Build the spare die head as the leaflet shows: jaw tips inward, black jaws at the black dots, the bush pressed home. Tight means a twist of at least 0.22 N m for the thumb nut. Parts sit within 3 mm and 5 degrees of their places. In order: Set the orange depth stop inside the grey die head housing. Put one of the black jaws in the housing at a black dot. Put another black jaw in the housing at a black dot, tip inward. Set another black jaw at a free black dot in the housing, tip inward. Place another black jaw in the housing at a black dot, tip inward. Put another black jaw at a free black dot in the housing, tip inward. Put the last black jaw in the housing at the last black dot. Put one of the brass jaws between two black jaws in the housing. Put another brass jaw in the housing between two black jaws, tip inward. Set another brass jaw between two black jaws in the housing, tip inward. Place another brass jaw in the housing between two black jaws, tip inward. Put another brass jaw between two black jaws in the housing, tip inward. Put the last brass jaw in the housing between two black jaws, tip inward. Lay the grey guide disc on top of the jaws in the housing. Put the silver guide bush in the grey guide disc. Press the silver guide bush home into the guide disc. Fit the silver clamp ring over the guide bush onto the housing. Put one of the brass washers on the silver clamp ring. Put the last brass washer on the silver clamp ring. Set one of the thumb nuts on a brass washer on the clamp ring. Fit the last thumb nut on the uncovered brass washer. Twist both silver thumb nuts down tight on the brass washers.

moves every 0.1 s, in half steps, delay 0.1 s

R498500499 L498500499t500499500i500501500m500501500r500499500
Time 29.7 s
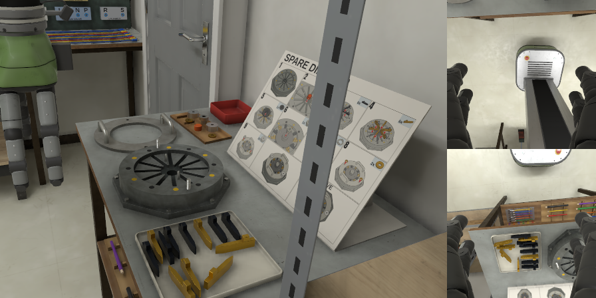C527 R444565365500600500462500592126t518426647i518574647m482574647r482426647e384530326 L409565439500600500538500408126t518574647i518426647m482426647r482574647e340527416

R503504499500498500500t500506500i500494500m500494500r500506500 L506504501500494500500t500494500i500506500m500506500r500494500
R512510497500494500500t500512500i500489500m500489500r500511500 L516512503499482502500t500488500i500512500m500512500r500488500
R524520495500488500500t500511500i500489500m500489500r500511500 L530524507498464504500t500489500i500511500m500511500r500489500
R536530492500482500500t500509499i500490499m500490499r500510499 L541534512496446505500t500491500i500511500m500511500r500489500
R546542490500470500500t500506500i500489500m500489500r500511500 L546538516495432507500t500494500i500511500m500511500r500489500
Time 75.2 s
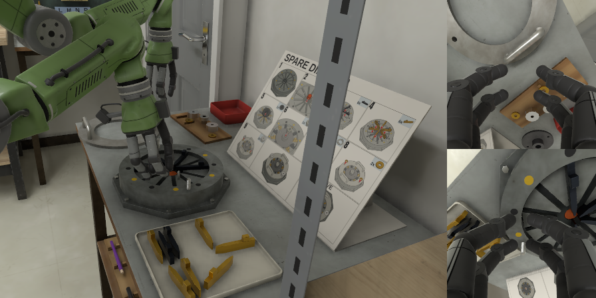C527 R475603415522597486531507595012t519486647i518514647m482514647r482487646e423554358 L461595516500600500523500597034t518525647i518475647m482475647r482525647e407546463

R536508404486592511500
R534510404490590513500
R531512411493576510500
R526518422494558508500
R516524448496534505500
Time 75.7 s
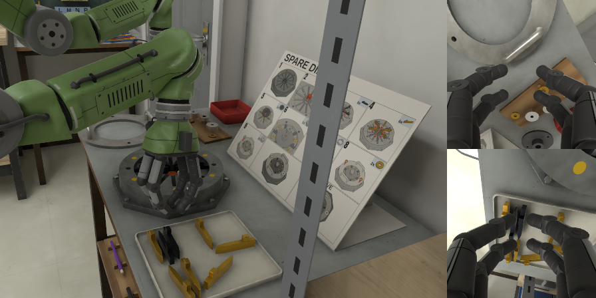C527 R483606391495596472585519549012t519486647i518514647m482514647r482486647e428552359 L461595516500600500523500597034t518525647i518475647m482475647r482525647e407546463

R510524474497514501500
R502514490
hold
hold
hold
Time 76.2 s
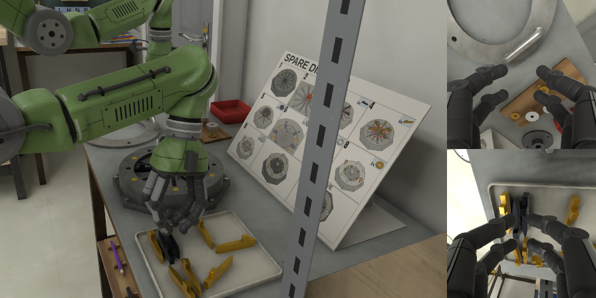C527 R485609388492595471588520543012t519486647i518514647m482514647r482486647e428554359 L461595516500600500523500597034t518525647i518475647m482475647r482525647e407546463

R501508498
R500516500
R500516500503502499500
R498512499
R502508501
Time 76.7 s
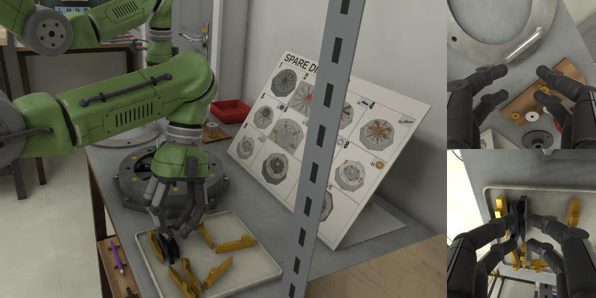C527 R485613388492596472588520543012t519486647i518514647m482514647r482486647e428555359 L461595516500600500523500597034t518525647i518475647m482475647r482525647e407546463

R505506502
hold
hold
hold
Rt500501500i500499500m500498500r500502500
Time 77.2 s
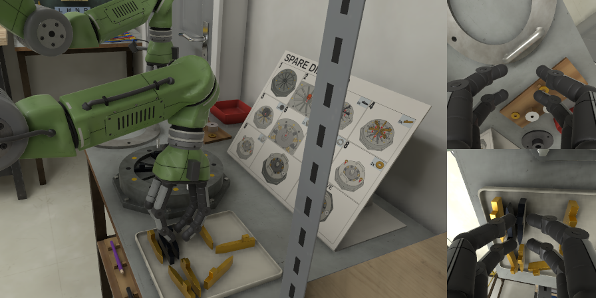C527 R486614389492596472588520543012t519486647i518514647m482514647r482486647e429555360 L461595516500600500523500597034t518525647i518475647m482475647r482525647e407546463

Rt500505500i500495500m500495500r500506500
Ri500495500m500494500
Rt500505500i500494500m500494500r500506500
Rt500499500i500499500m500494500r500506500
Rt500507497i500490495m500492496r500509496
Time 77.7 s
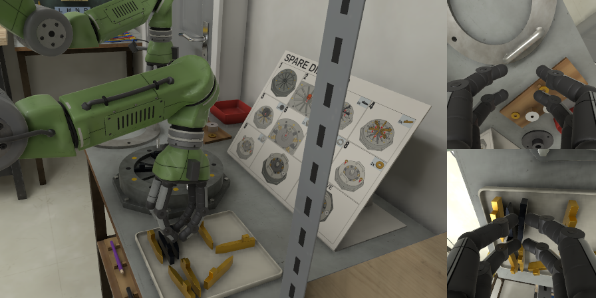C527 R486613389492596472588520543006t519489647i518511648m482507647r482493647e429555360 L461595516500600500523500597034t518525647i518475647m482475647r482525647e407546463

Rt500515492i500478488m500481489r500519489
Rt500523488i500469482m500472481r500528481
Rt500523487i500469481m500472481r500528481
R499490497t500522488m500472482
R498480499
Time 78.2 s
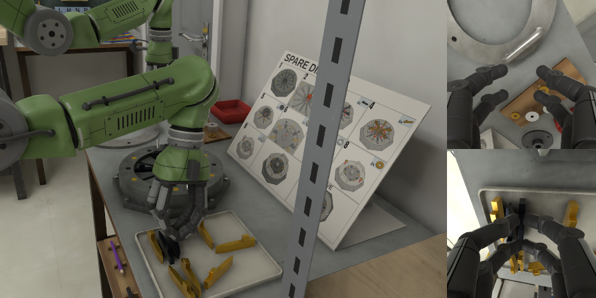C527 R486612389492596472588519543002t519492646i518509646m482505645r482495645e429555359 L461595516500600500523500597034t518525647i518475647m482475647r482525647e407546463

R497466503500492500500
R494448508501480498500
R483450519502456496500
R473460532501430494500
R470476539503416493500
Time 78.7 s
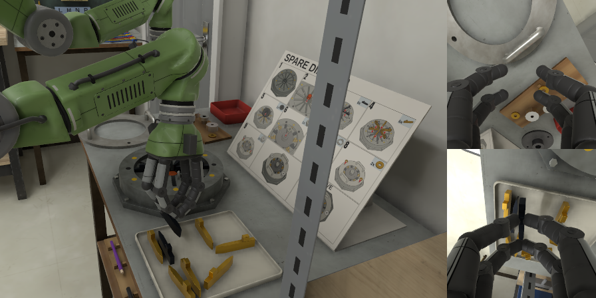C527 R482601394508596473564516575002t519492646i518509646m482505645r482495645e425552357 L461595516500600500523500597034t518525647i518475647m482475647r482525647e407546463

R470488539505412493500
R470496539504412495500
R473496541506412496500
R478498540508412497500
R481498542510412498500
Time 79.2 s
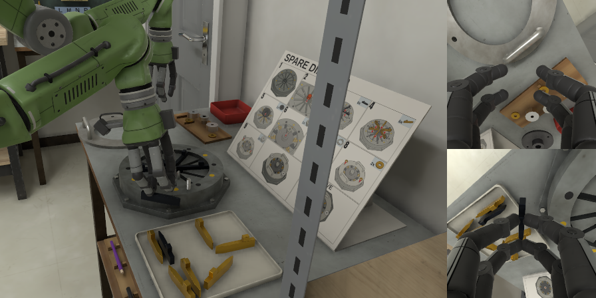C527 R476600405526596491495510599002t519492646i518509646m482505645r482495645e417553348 L461595516500600500523500597034t518525647i518475647m482475647r482525647e407546463

R484498546509412500500
R488496547508412501500
R492496547508412501500
R498498549510412502500
R501498551509418504500
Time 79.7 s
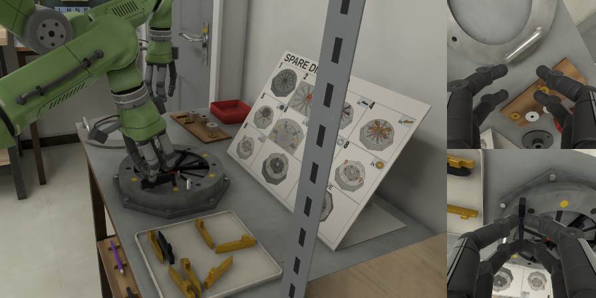C527 R473600420520596519423503563002t519492646i518509646m482505645r482495645e416554346 L461595516500600500523500597034t518525647i518475647m482475647r482525647e407546463

R504498550507428505500
R506504542504450502500
R505512528502478501500
R501510513
hold
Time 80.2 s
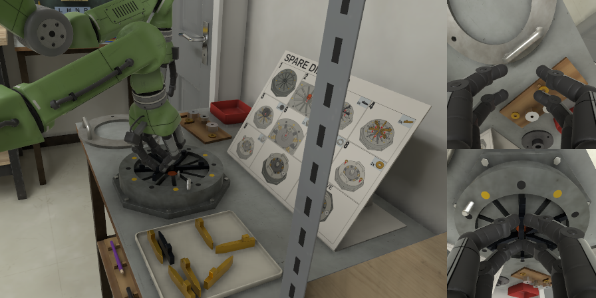C527 R475602430509596528405500531002t519492646i518509646m482505645r482495645e421554353 L461595516500600500523500597034t518525647i518475647m482475647r482525647e407546463

hold
hold
R499502497500496500500
R499506497500494500500
R499510497500496500500
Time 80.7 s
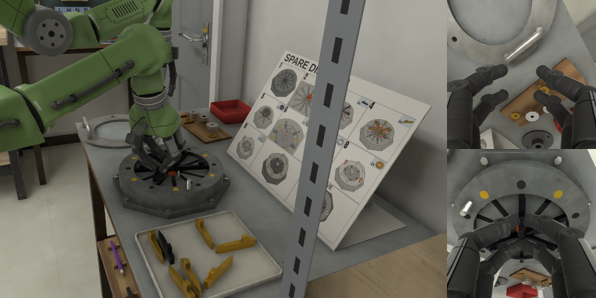C527 R474603430508596528404500528002t519492646i518509646m482505645r482495645e421554353 L461595516500600500523500597034t518525647i518475647m482475647r482525647e407546463

R499510497
R499512497
R499512497
R495512496
R496510494
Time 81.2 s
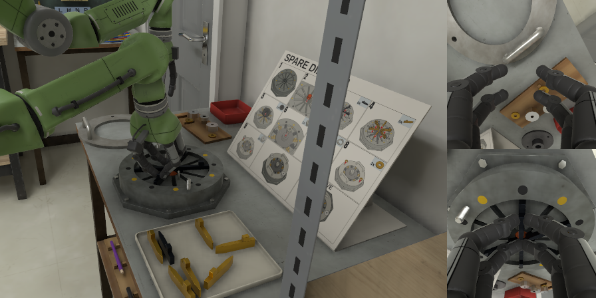C527 R474606429508596528404500528002t519492646i518509646m482505645r482495645e420555353 L461595516500600500523500597034t518525647i518475647m482475647r482525647e407546463

R498506495
hold
hold
Rt500511495i500483492m500485492r500515492
R498498499498500499500t501500500i500499500m500499500r500501500
Rt500499500i500501500m500501500r500499500
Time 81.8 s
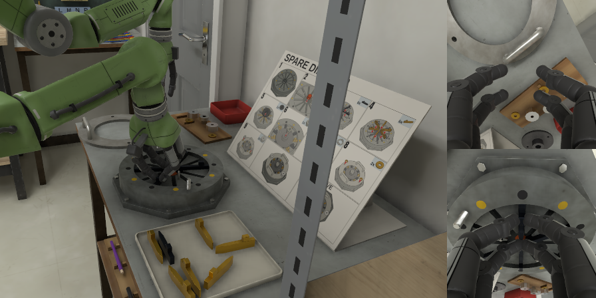C527 R474607429508596527404500528003t519491646i518510647m482506646r482495646e420555353 L461595516500600500523500597034t518525647i518475647m482475647r482525647e407546463

R499496497502500501500t500499500i500501500m500501500r500499500
R501486494t500498499i500501499m500501499r500499499
R501476487501498498500t500498499i500502499m500502499r500498499
R507476459499490502500t500497500i500503500m500502500r500498500
R514486430499478506500t500499500i500502500m500504500r500495500
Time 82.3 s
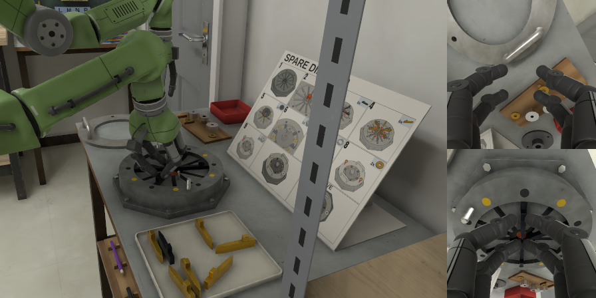C527 R475603425507596528403499525010t519487646i518513646m482509645r482492645e419554351 L461595516500600500523500597034t518525647i518475647m482475647r482525647e407546463

R518500410497460512500t500499501m500504501r500495501
R521512398494444515500m500504501
R521516393493434516500r500497501
R519516397491434516500t499499500
R519516403490444513500
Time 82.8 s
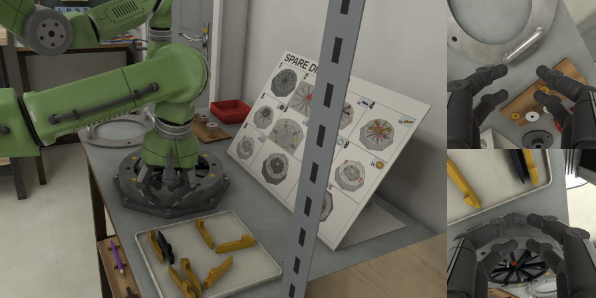C527 R480605398481596521404487476012t519486647i518514646m482513646r482486646e422551354 L461595516500600500523500597034t518525647i518475647m482475647r482525647e407546463

R515514417491456511500m500501500
R510516439493474506500
R504516460
R502510481498496499500
hold
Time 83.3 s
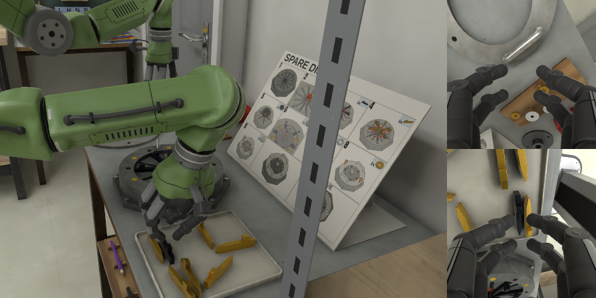C527 R483609384473596512412481456012t518486647i518514646m482514646r482486647e425549355 L461595516500600500523500597034t518525647i518475647m482475647r482525647e407546463

hold
R498498499
R498500499
R498508499498502499500
R498514499497502501500
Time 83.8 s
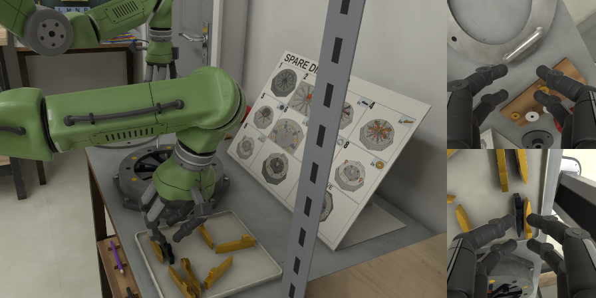C527 R483611384473596511412480457013t518486647i518514646m482514646r482486647e425549355 L461595516500600500523500597034t518525647i518475647m482475647r482525647e407546463

R499514497
R501512498
R502510501
R504506502
R504502502
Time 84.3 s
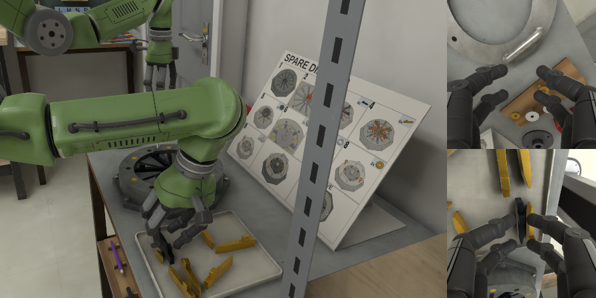C527 R483613384473596511412480457013t518486647i518514646m482514646r482486647e427550355 L461595516500600500523500597034t518525647i518475647m482475647r482525647e407546463

hold
hold
hold
Rt500505500i500496500m500496500r500505500
hold
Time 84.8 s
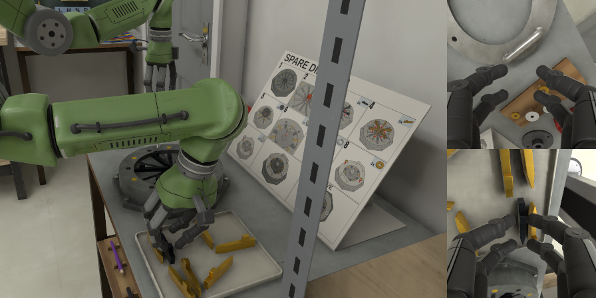C527 R484613385473596511412480457011t518487647i518514646m482513646r482487647e427550355 L461595516500600500523500597034t518525647i518475647m482475647r482525647e407546463

Rt500505500i500495500m500496500r500505500
Rt500505500i500498500m500495500r500505500
Rt501500500i500501500r500505500
Ri500500499m500495500
Rt500505498i500492497m500495498r500505497
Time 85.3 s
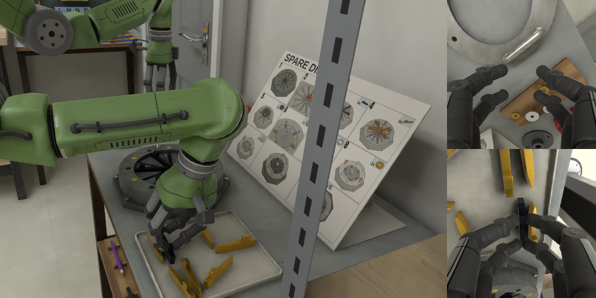C527 R484613385473596511412480457007t519490647i518513647m482508647r482494647e427550355 L461595516500600500523500597034t518525647i518475647m482475647r482525647e407546463

Rt500515493i500480491m500484491r500517490
Rt500522489i500471484m500474483r500527483
Rt500523487i500468481m500471481r500529481
R498492499m500472482
R498482499
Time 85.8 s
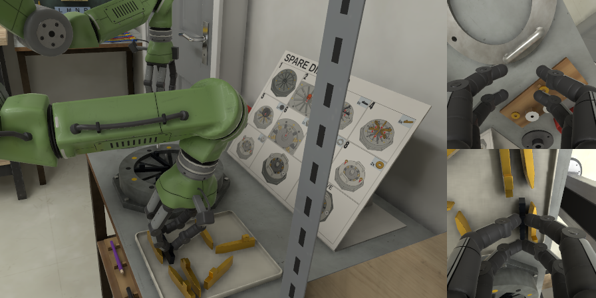C527 R484613385473596511412480457002t519493646i518511646m482505645r482495645e427550355 L461595516500600500523500597034t518525647i518475647m482475647r482525647e407546463

R500468511
R501452533501498498500
R502448560504492495500
R501456586508488492500
R502464599510484491500
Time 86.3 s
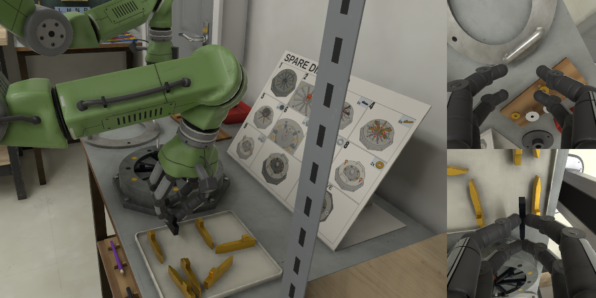C527 R484601400476596512414485451002t519493646i518511646m482505645r482495645e429547357 L461595516500600500523500597034t518525647i518475647m482475647r482525647e407546463

R502466604512482492500
R502466604515480491500
R503466602517480492500
R503482593514484493500
R503510578511488494500
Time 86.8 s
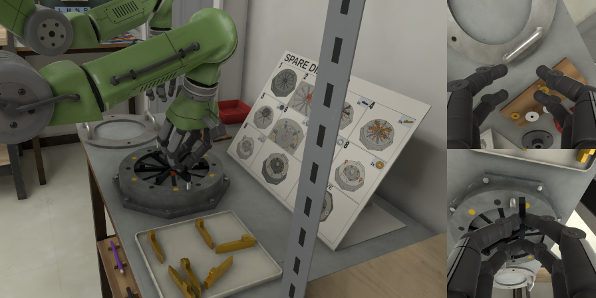C527 R485595425480596519423496437002t519493646i518511646m482505645r482495645e437547366 L461595516500600500523500597034t518525647i518475647m482475647r482525647e407546463

R501530551508492497500
R501536522
R499528502504500500500
R498512495
hold
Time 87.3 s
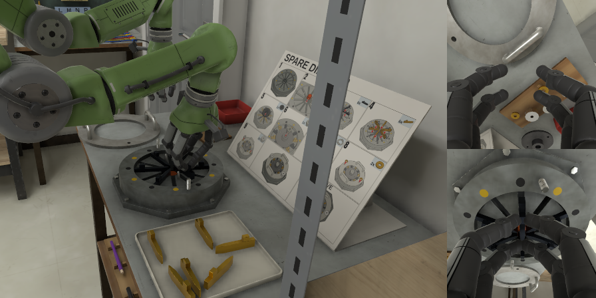C527 R485601432480596522425500434002t519493646i518511646m482505645r482495645e439549369 L461595516500600500523500597034t518525647i518475647m482475647r482525647e407546463

R499500497
hold
R500500500499500497500
R500504500497498497500
R500508500496498498500
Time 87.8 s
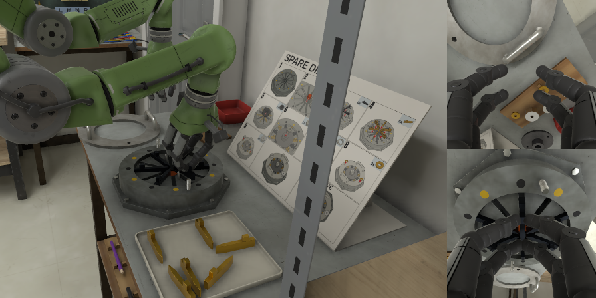C527 R486602432481596521425500433002t519493646i518511646m482505645r482495645e439549369 L461595516500600500523500597034t518525647i518475647m482475647r482525647e407546463

R499510497
R499512497
R499512497
R501510498
R502510495
